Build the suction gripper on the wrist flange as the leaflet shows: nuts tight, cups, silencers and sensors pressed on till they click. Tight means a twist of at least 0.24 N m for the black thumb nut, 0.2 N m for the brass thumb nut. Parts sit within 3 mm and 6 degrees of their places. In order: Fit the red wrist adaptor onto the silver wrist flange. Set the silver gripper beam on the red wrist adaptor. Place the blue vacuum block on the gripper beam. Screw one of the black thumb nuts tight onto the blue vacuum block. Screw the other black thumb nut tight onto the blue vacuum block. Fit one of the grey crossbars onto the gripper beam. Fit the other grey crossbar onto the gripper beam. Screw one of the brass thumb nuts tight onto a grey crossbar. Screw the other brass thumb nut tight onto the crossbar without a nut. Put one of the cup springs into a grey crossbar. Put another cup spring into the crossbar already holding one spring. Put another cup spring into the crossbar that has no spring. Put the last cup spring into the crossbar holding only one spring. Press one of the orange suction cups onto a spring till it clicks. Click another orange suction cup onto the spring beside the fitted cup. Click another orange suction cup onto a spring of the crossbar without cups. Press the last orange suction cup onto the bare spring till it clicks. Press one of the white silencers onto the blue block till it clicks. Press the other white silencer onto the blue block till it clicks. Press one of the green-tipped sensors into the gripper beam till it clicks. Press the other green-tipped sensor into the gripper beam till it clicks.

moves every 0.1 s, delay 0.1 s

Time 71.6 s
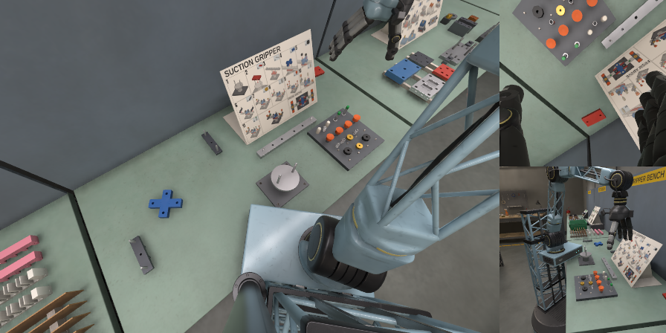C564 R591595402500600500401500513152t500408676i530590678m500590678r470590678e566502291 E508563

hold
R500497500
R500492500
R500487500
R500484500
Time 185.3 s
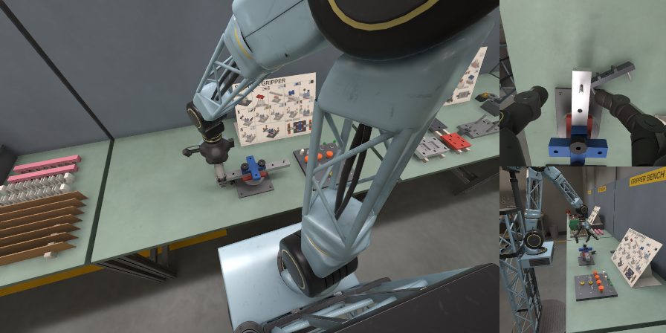C554 R470650353499600501473499596060t500442676i530625657m500526678r470624657e527501291 E483554

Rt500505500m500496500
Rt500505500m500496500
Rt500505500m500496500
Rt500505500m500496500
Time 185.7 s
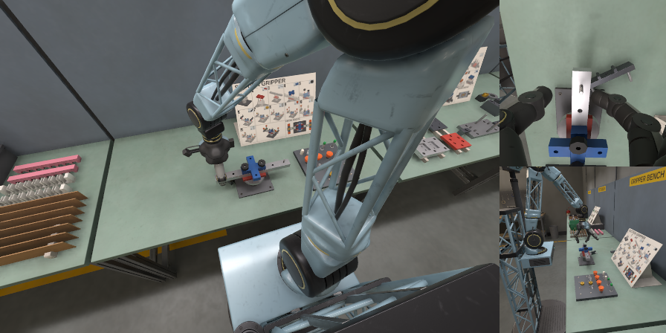C554 R470650353499600501473499596050t500448676i530625657m500521678r470624657e527501291 E483554

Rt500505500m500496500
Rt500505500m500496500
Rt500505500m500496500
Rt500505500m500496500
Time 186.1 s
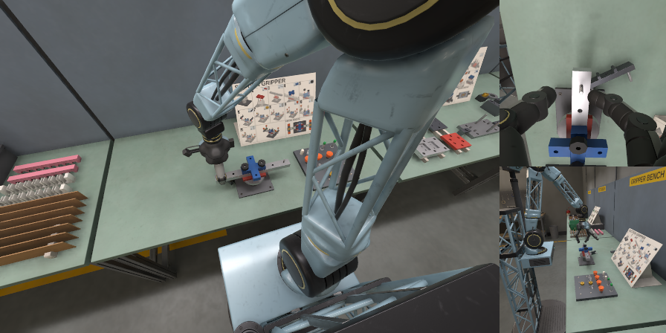C554 R470650353499600501473499596040t500453676i530625657m500516678r470624657e527501291 E483554

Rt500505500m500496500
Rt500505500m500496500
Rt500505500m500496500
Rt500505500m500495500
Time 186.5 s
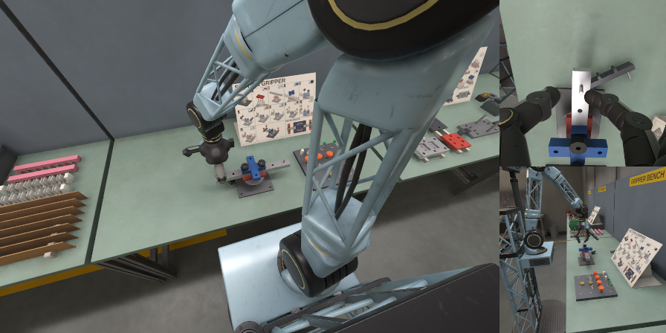C554 R470650353499600501473499596030t500458676i530625657m500512678r470624657e527501291 E483554

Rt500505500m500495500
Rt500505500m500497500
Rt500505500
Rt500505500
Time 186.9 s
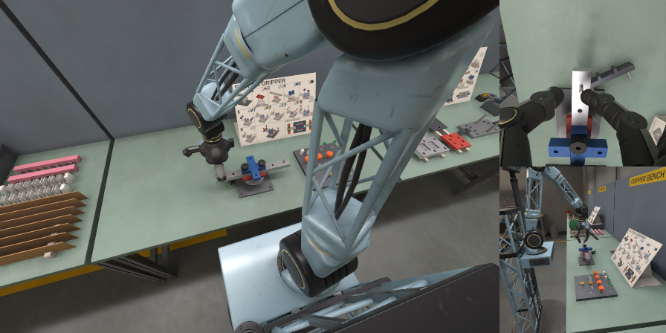C554 R470650353499600501473499596020t500463676i530625657m500507678r470624657e527501291 E483554

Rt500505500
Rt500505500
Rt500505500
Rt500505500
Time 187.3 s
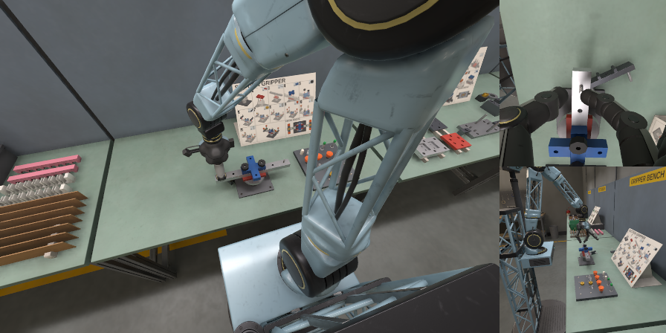C554 R470650353499600501473499596015t500469676i530625657m500507678r470624657e527501291 E483554

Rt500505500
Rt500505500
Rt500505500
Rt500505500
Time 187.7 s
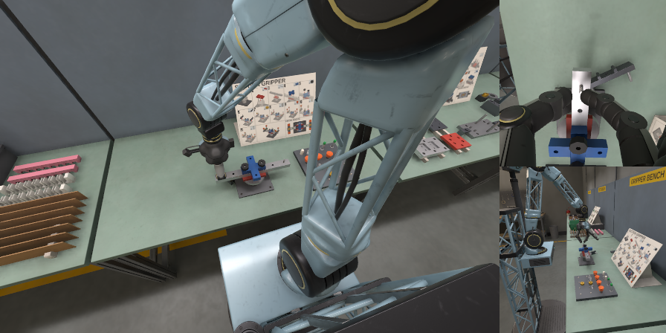C554 R470650353499600501473499596009t500474676i530625657m500507678r470624657e527501291 E483554

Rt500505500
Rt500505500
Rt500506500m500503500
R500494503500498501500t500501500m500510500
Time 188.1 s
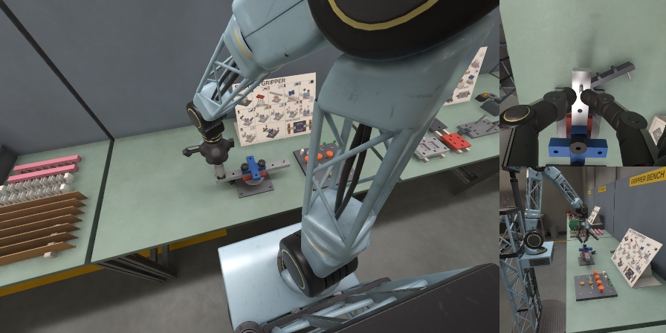C554 R470650353499600501473499596004t500480676i530625657m500507678r470624657e527501291 E483554

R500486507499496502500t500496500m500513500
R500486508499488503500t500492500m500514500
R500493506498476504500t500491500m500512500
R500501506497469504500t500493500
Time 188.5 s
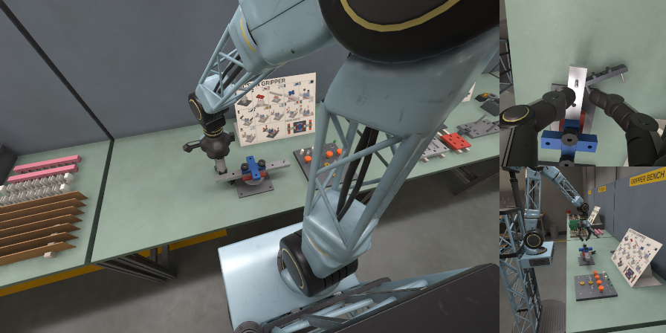C554 R470646355496600500461498592021t500477676i530625657m500521678r470624657e528500289 E483554

R500504507497467504500
R500505507496466504500
R500507508496466504500
R499509510495465503500
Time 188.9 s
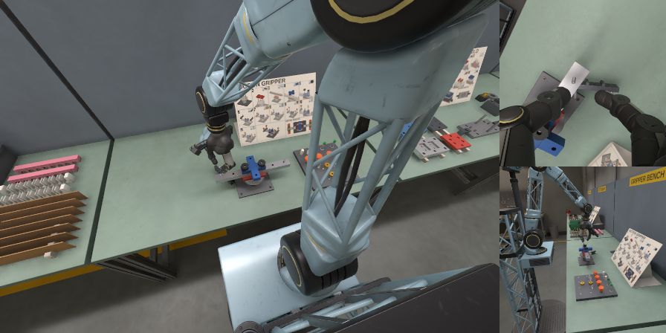C554 R470647358492599492422499563032t500472676i530625657m500526678r470624657e528501294 E483554

R499509510494465502500
R499509510494465502500
R499509509494465501500
R499509509494466500500
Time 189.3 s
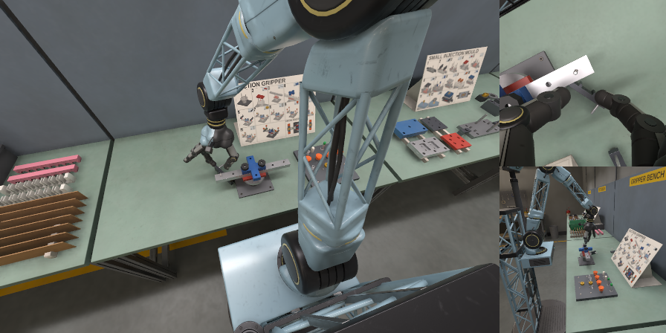C554 R469651361496598481401499517032t500471676i530625657m500526678r470624657e526504307 E483554

R498509509494466500500
R498509507495465499500
R499509506496465498500
R498509505496465497500
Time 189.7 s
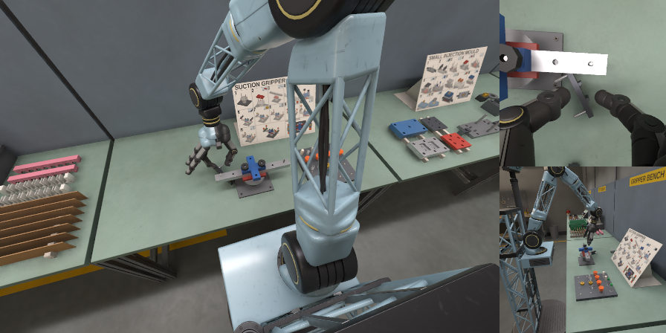C554 R469655364509596474406499466032t500471676i530625657m500527678r470624657e523509319 E483554

R498508505496466497500
R498512505496473497500
R499521507498486497500
R499528508499496498500
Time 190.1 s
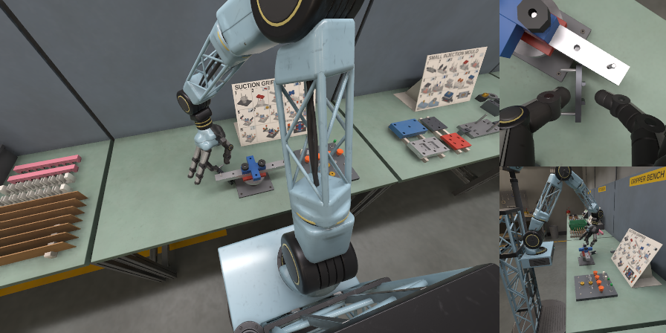C554 R469660367523594475429499430032t500471676i530625657m500527678r470624657e518514329 E483554

R499528506
R500521502
R500511500500500500500
hold
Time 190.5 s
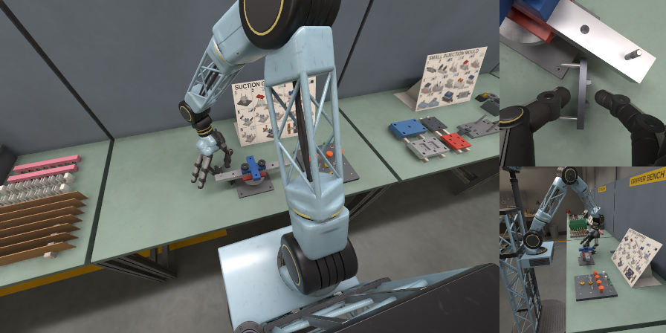C554 R468670369525594475429500429032t500471676i530625657m500527678r470624657e514520337 E483554

hold
R501499500
hold
hold
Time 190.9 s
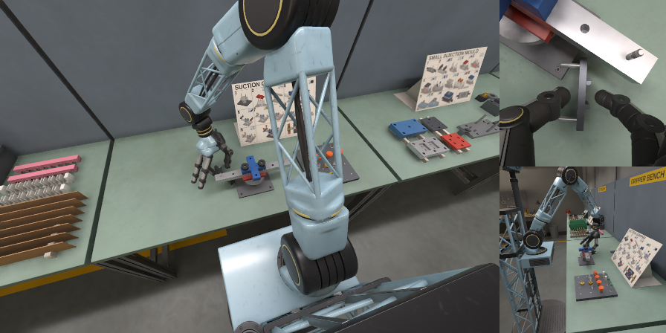C554 R468670369525593475429500429032t500471676i530625657m500527678r470624657e514521338 E483554

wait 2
R500505501
R500510501500501500500
R500514501
R500514500
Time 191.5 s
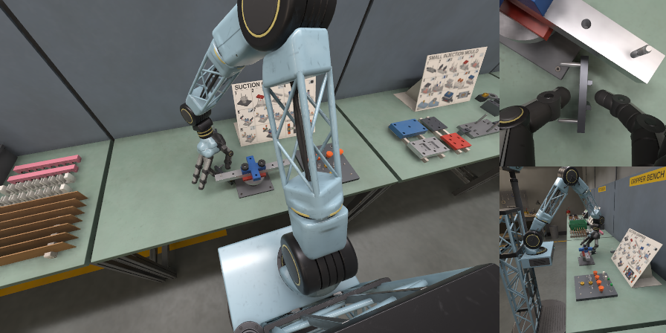C554 R468673369525593474429500430032t500471676i530625657m500527678r470624657e513522339 E483554

R500513499
R499512500
R500509500
R500506500
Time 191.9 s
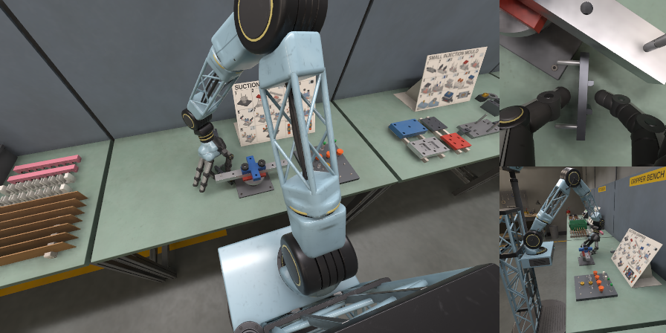C554 R468678369525593474429500430032t500471676i530625657m500527678r470624657e512525343 E483554

R500503500
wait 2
Rt500502500m500499500
Rt500506500m500496500
hold
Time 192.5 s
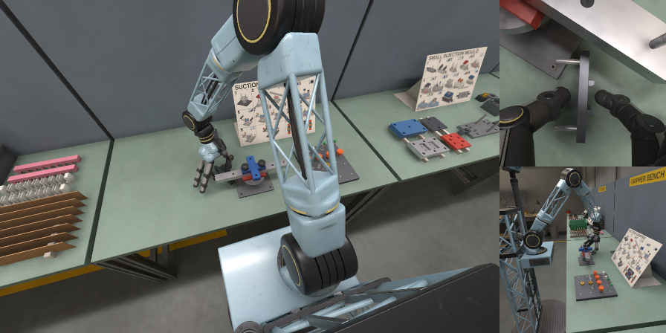C554 R468679369525593474429500430032t500471676i530625657m500526678r470624657e511525343 E483554

Rt500505500m500496500
Rt500505500m500496500
Rt500505500m500496500
Rt500505500m500496500
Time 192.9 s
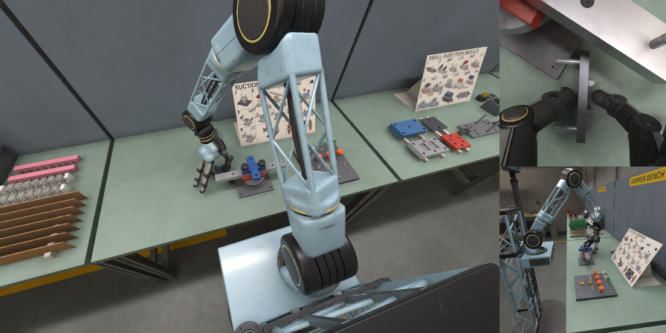C554 R468679369525593474429500430021t500478676i530625657m500522678r470624657e511525343 E483554

Rt500505500m500496500
Rt500505500m500496500
Rt500501500m500496500
Rm500495500
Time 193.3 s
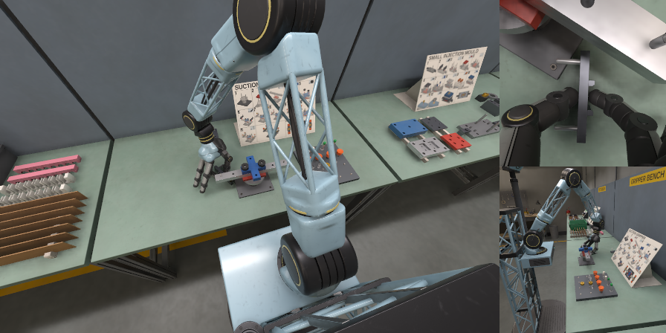C554 R468679369525593474429500430010t500483676i530625657m500517678r470624657e511525343 E483554

Rt500505498i500499501m500495498
Rt500512495i500496504m500485493r500497503
Rt500519492i500493506m500476488r500493506
R501499500t500519491i500491507m500474487r500491508
R500496500i500490507m500473487r500492506
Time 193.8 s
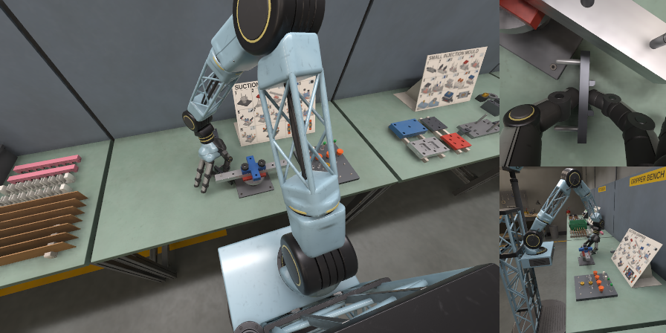C554 R468679369525593474429500430006t500485675i530619662m500515677r470620661e511525343 E483554

R499494500t500518492i500494505r500491506
R494493502500503500500i500498501r500494504
R488494504500506500500r500498501
R479495507500510500500i500499501
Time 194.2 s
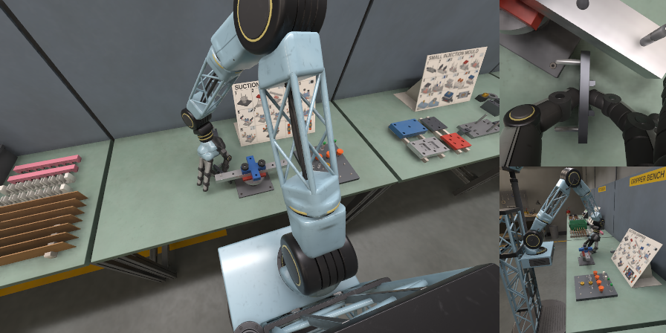C554 R467677370524594474427500432006t500486675i530608670m500515677r470605672e511525343 E483554

R473496509500513500500i500495503
R468498511500515500500
R466499512500516500500i500497501r500505497
R465500512500517500500i500497501
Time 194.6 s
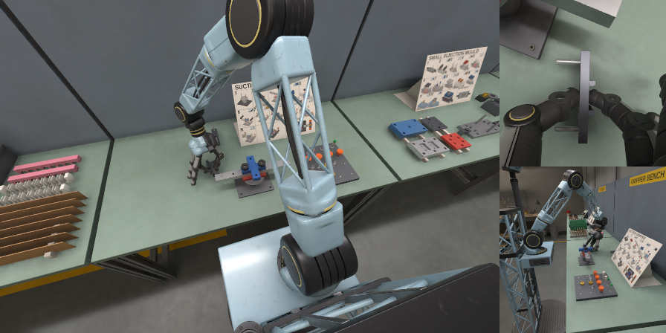C554 R455676374519593470415500447006t500486675i530604672m500515677r470603674e508528345 E483554

R465501511500516500500i500496502
R469503510500515501500i500494503m500473486
R474504509500512501500
R483505506500509501500
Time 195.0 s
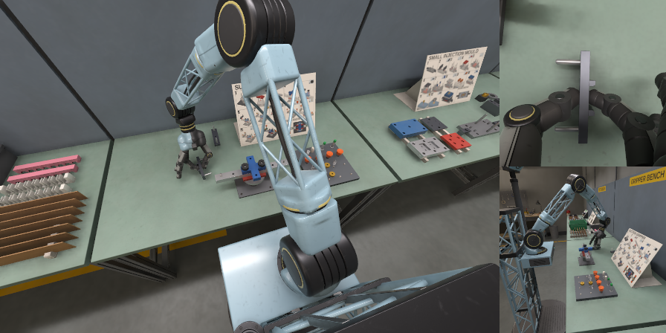C554 R441677378512593466405500467006t500486675i530599675m500515677r470607671e502534349 E483554

R490505503500505500500i500497501
R496504501
R499503501501501501500
hold
